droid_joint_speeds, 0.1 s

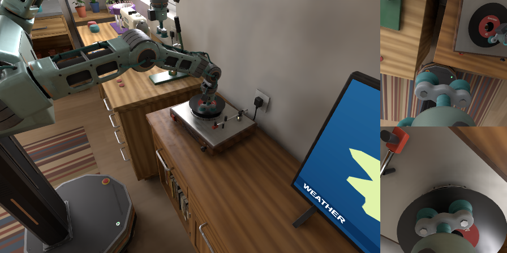R joints 100 -8 10 44 15 -55 117, 720 -142 105, -1 0 -100, -87 50 1, 0. L joints 143 -8 25 75 21 -66 5, 611 64 399, 0 0 -100, 0 -100 0, 40. Torso joints 648. Camera 281 -793 701, 35 66 -67, 88 -48 0

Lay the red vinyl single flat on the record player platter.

[-0.05, -0.02, -0.01, -0.07, 0.00, -0.03, 0.00, 1.00, -0.01, 0.00, -0.01, -0.01, 0.00, 0.00, 0.00, 0.00, 0.000]
